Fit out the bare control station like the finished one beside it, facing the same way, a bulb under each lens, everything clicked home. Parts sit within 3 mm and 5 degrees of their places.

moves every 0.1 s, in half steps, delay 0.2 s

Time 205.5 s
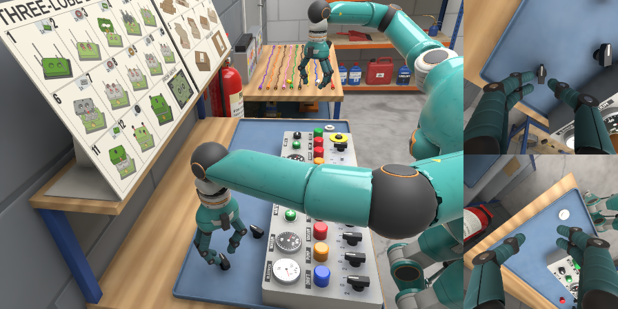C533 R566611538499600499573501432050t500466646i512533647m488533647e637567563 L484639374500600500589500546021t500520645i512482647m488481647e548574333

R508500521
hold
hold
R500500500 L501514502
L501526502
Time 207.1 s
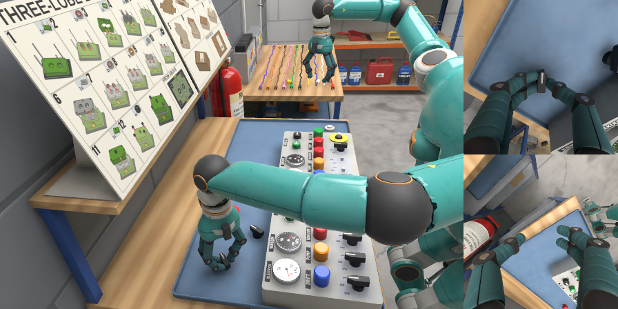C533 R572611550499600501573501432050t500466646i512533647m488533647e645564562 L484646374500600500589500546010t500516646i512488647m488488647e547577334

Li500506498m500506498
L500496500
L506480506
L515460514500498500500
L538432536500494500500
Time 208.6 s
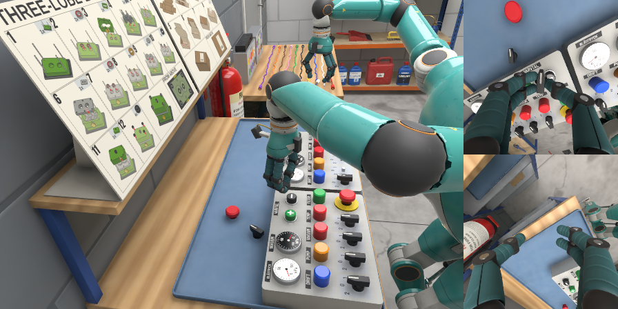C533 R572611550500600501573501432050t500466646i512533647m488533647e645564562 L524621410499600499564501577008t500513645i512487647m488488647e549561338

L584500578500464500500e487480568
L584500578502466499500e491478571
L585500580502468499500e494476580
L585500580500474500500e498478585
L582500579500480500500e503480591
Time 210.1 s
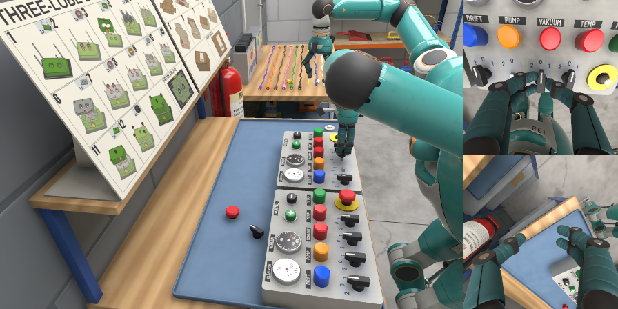C533 R572611550499600501573501432050t500466646i512533647m488533647e645564562 L569628451499600499520502598008t500514646i512488646m488488646e547552383

L500500500500498500500
hold
L500500500501500502500
L502502496504502502500
L502502496504502502500
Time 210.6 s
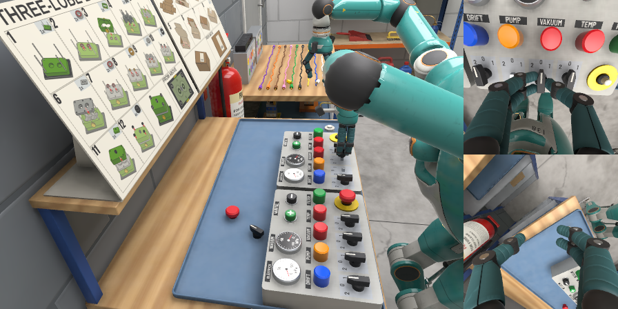C533 R572611550499600501573501432050t500466646i512533647m488533647e645564562 L569628451499600499519501598008t500514646i512488646m488488646e547552382

hold
L502504499503500501500
L502510499
L502514499500500500500
L500514500
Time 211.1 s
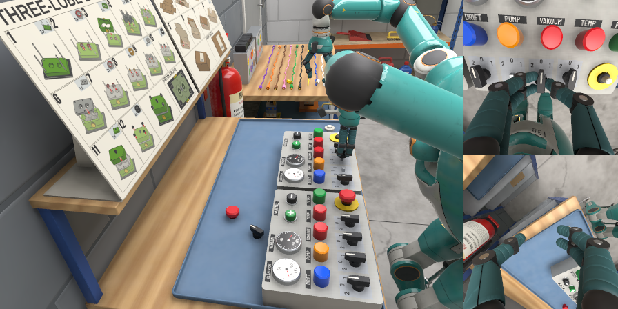C533 R572611550499600501573501432050t500466646i512533647m488533647e645564562 L570629450497600502520499598008t500514646i512488646m488488646e547552381

L500510500
hold
hold
hold
L500504500t500483492i500513495m500512495
L500508500t500473484i500521490m500521490
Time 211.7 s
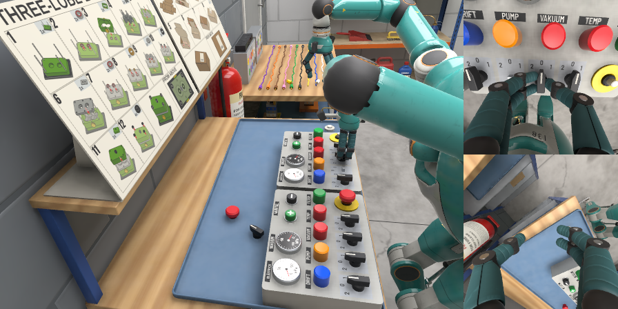C533 R572611550499600501573501432050t500466646i512533647m488533647e645564562 L570631450497600502520499598008t500514646i512488646m488488646e546553382

L500514500t500468479i500526486m500525487
L500520500
L499526498i500527486m500526487
L501532497i500526487
L501532497
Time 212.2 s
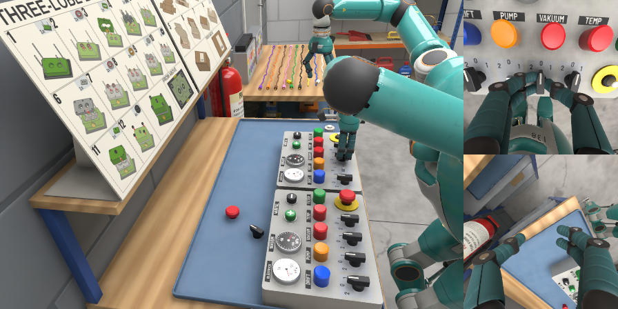C533 R572611550499600501573501432050t500466646i512533647m488533647e645564562 L570632451497600502520499598006t500511644i512488646m488488646e546554382

hold
hold
L499512498t500483492i500514495m500514495
L499498498t500500501i500501500m500501500
L499496498t500501500i500499500m500499500
L500494500t500502499i500497500m500497500
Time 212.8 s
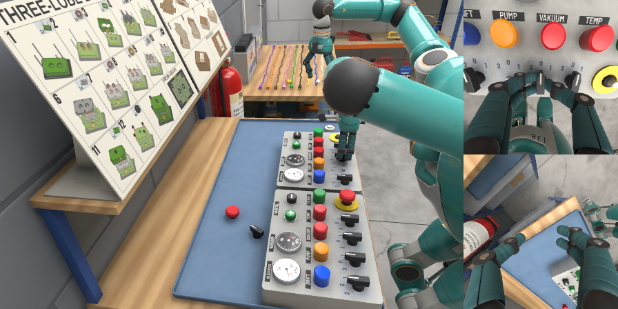C533 R572611550499600501573501432050t500466646i512533647m488533647e645564562 L569632451497600502520499598006t500512644i512488646m488489645e546554382

L499480498t500502499i500497500m500497500
L495464496e509476488
L476464479500504500500
L453474461499506498500t500501500i500498500m500498500
L432488441498510497500t500502501i500498500m500497500
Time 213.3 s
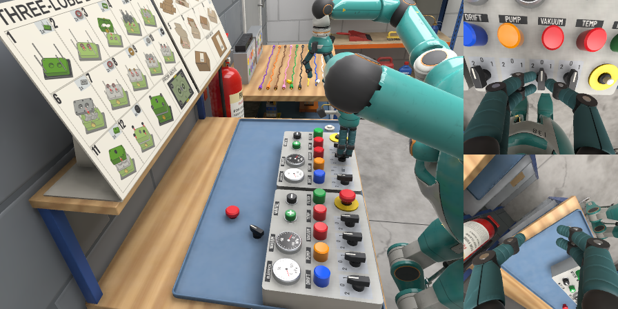C533 R572611550499600501573501432050t500466646i512533647m488533647e645564562 L569628450497600502520499598013t500516644i512485646m488485646e547551380

L416496429498516497500t500503501i500498500
L410500423500520496500i500498500
L410500423500522496500
L410500423497528495500e506522429
L410500423497532495500e509518441
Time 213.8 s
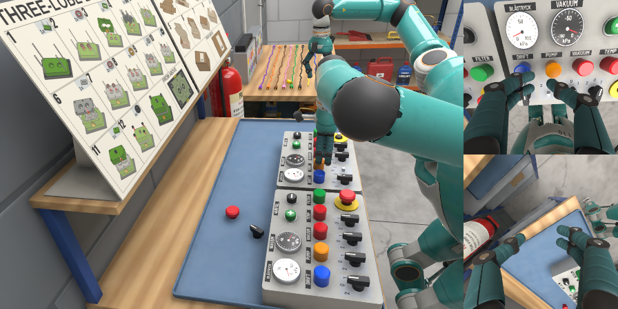C533 R572611550499600501573501432050t500466646i512533647m488533647e645564562 L550624434501600501532499595019t500518645i512482646m488482646e545555359

L410500423499530494500e510516450
L410502423499528494500
L410508423500524496500
L411518425501520497500
L417540431499516498500
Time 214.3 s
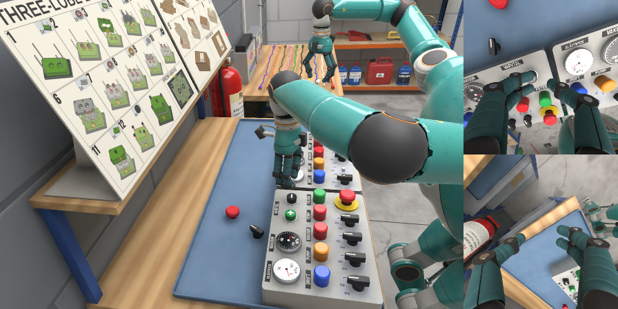C533 R572611550499600501573501432050t500466646i512533647m488533647e645564562 L525624413507600499556497583020t500519645i512482646m488482646e547561343

L432560441499510498500
L458558465500506500500
L482542485
L495522496
hold
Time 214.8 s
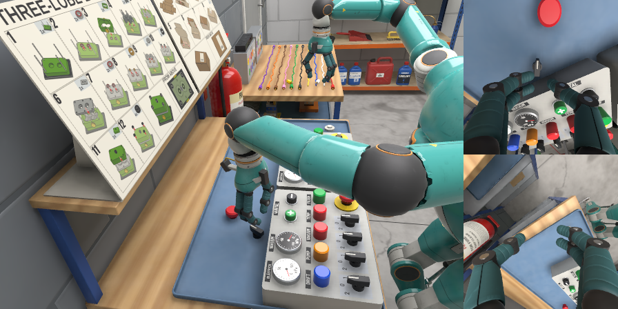C533 R572611550499600501573501432050t500466646i512533647m488533647e645564562 L505635396510600499565495575020t500519645i512482646m488482646e546570339

hold
hold
L499516503500502500500
L499530503
L501534502
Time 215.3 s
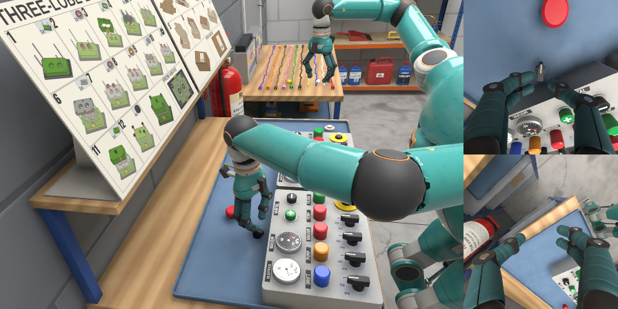C533 R572611550499600501573501432050t500466646i512533647m488533647e645564562 L504638396509600499566495575020t500519645i512482646m488482646e546571338

L500530500t500497500i500504500m500503500e496506505
L500520500t500496500m500504500
L500508500i500504500
L500502500t500496500i500504500m500504500
Lt500496500i500504500m500504500
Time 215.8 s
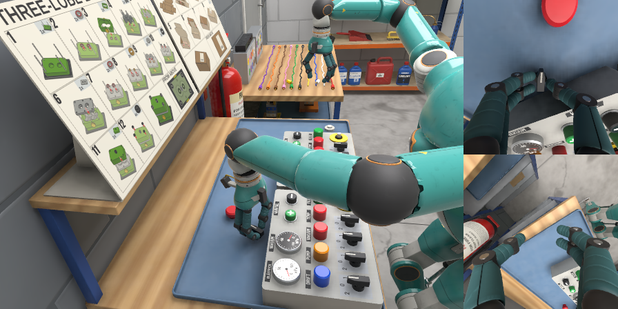C533 R572611550499600501573501432050t500466646i512533647m488533647e645564562 L504645396509600498566495575014t500516645i512484646m488484646e545574339

L500502500i500504500m500504500
Lt500499500i500501500m500501500
Lt500496498i500503498m500502498
Lt500493497i500505498m500505498
Lt500492497i500506498
Li500506498m500506498
L500498500
L500480500
L500458500
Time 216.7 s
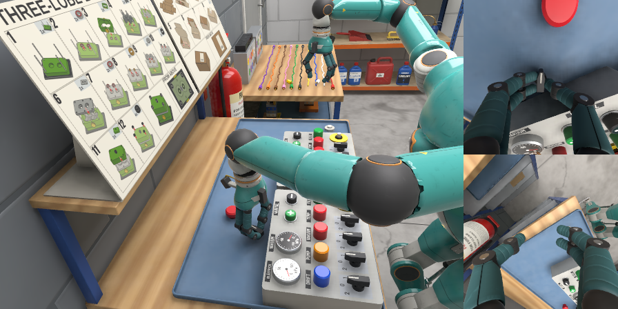C533 R572611550499600501573501432050t500466646i512533647m488533647e645564562 L504646396509600498566495575009t500513645i512487646m488487646e545574339

L504430502
L512410509500498500500
L536410525500494500500
L563426544500490500500
L583456557500484500500e509464507
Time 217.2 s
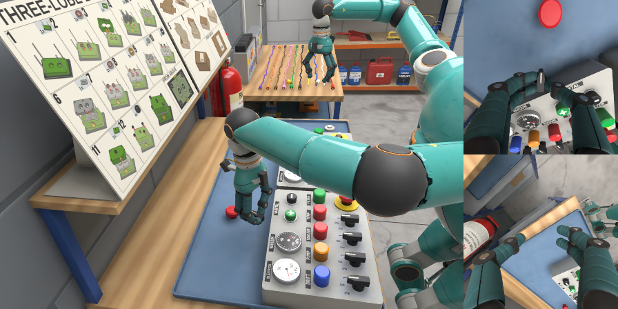C533 R572611550499600501573501432050t500466646i512533647m488533647e645564562 L505631397508600499566495575009t500513645i512487646m488487646e546568339

L593484566500478500500e502474515
L597498568500472500500e500478519
L598502567500468500500
L598500567500466500500
L598500567502466499500
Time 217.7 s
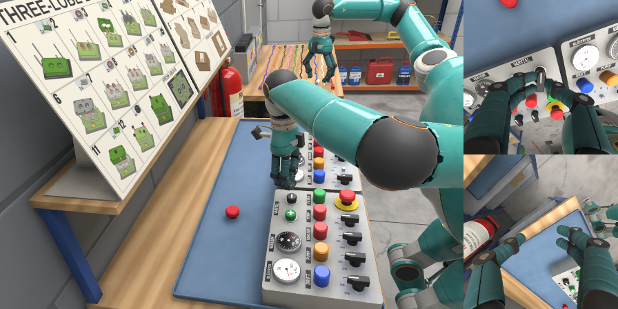C533 R572611550499600501573501432050t500466646i512533647m488533647e645564562 L528621412508600500552496585009t500513645i512487646m488487646e548560341

L598500567503468501500
L596500566501474502500e497470560
L587506560500480500500e498472567
L575514551501486497500e498484562
L547524532501492497500
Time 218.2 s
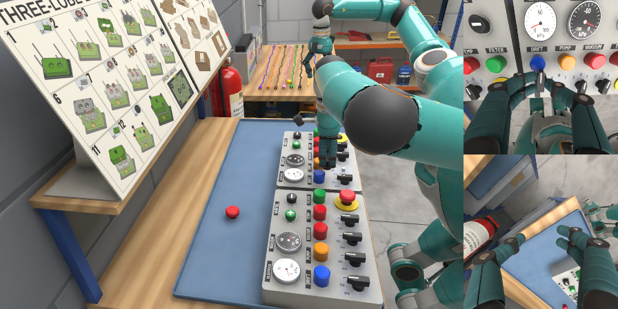C533 R572611550500600501573501432050t500466646i512533647m488533647e645564562 L555621430506600502525496597009t500513645i512487646m488487646e547553355

L520530514
L505524501
L500512500
L500504500
hold
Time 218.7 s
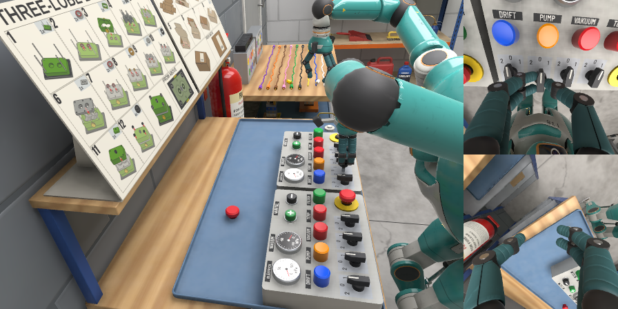C533 R572611550499600501573501432050t500466646i512533647m488533647e645564562 L567627438507600503519496598009t500513645i512487646m488487646e546553365

hold
L499502498
L501504497497502499500
L502510499
L500514500
L500514500
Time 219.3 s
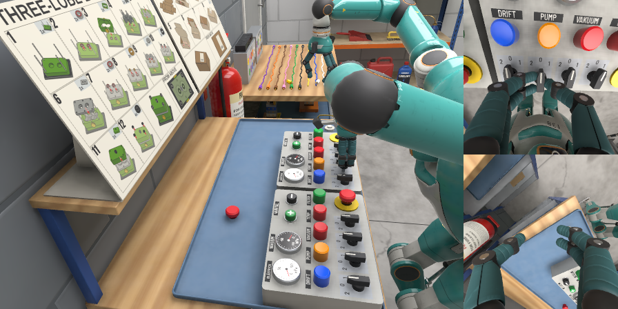C533 R572611550499600501573501432050t500466646i512533647m488533647e645564562 L567628437507600502519497598009t500513645i512487646m488487646e545553365

L500510500
L500506500
hold
hold
L500504500t500485493i500513495m500512496
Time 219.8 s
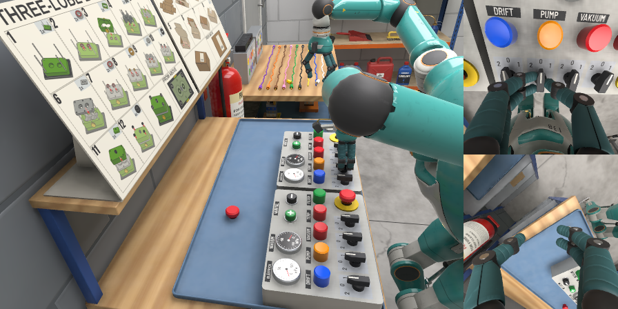C533 R572611550499600501573501432050t500466646i512533647m488533647e645564562 L567631437507600502519497598009t500513645i512487646m488487646e545555366

L500508500t500474485i500521490m500521491
L500514500t500469480i500526486m500525487
L502520499m500525487
L502526499i500526487
L500530500499500498500
L502530499
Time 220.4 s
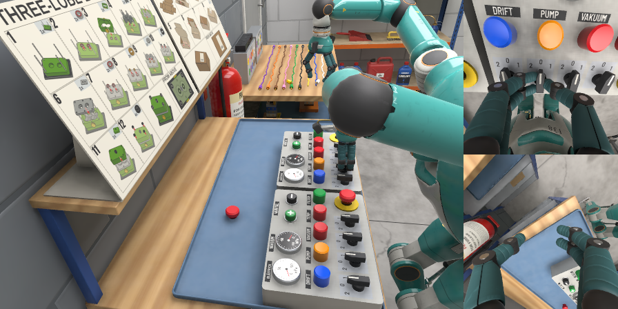C533 R572611550499600501573501432050t500466646i512533647m488533647e645564562 L567632437506600502519497598006t500511644i512488646m488488645e544555366

hold
hold
L501512497t500484492i500514495m500513495
L501500497t500500501i500501500m500501500
L502498499t500501500i500498500m500499500
L500494500i500499500
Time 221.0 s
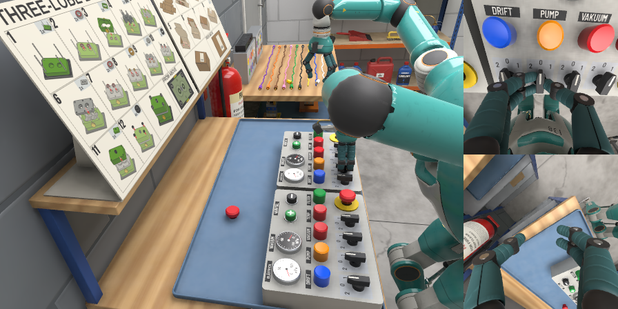C533 R572611550499600501573501432050t500466646i512533647m488533647e645564562 L567632437507600501520497598006t500511643i512487646m488488645e544556366

L493480497t500500499i500499500m500499500
L480462493t500501499i500498500m500498500
L450454486t500512500i500488500m500488500e510484471
L421458477t500515501i500486500m500486501e509490460
L403478470499500503500
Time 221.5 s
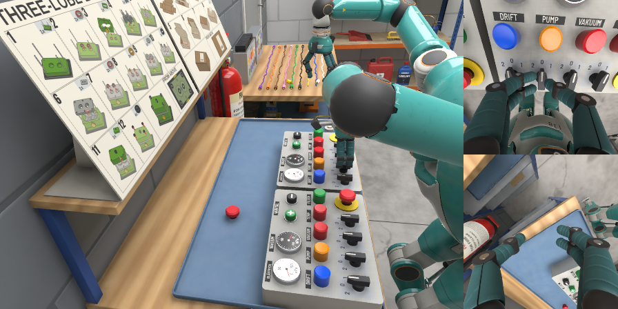C533 R572611550499600501573501432050t500466646i512533647m488533647e645564562 L565627437507600501519497598011t500514644i512485646m488486645e545554364

L393502466t500507501m500493501
L389520466499500505500i500497501
L390528468t500502501
L392534467499500505500e492528491
L390540468499500505500e492526498
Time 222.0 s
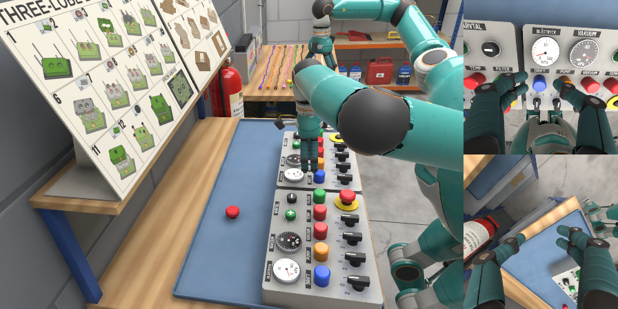C533 R572611550499600501573501432050t500466646i512533647m488533647e645564562 L538623429505600501519498598040t500529645i512472646m488472647e545557354

L390540468499500505500
L390540468499500505500
L392538467
L398532470500500504500
L421520477
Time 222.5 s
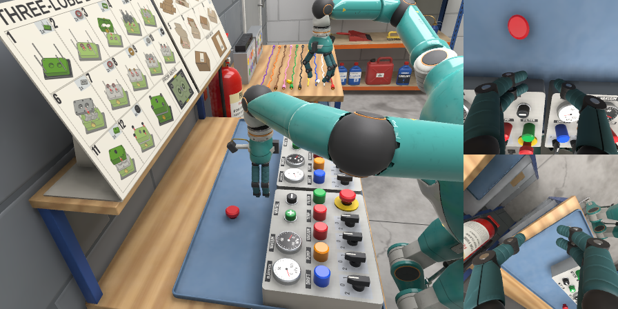C533 R572611550499600501573501432050t500466646i512533647m488533647e645564562 L507634420502600500519499598042t500530646i512471647m488472647e542566355

L450510486
L476504496
L494502501
hold
hold
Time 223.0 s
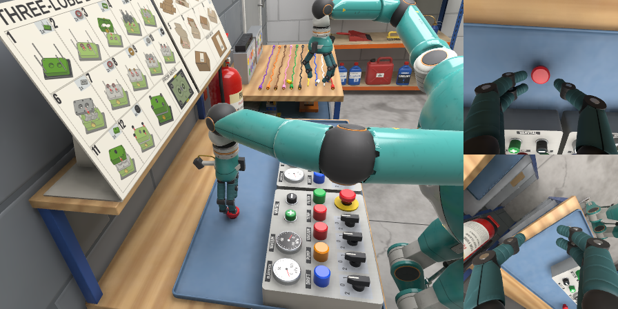C533 R572611550499600501573501432050t500466646i512533647m488533647e645564562 L489639415500600500519499598042t500530646i512471647m488472647e540573360

L500514500
L501528502500498500500
L501532502
L500528500t500495500i500505500m500504500
L500520500i500506500m500505500
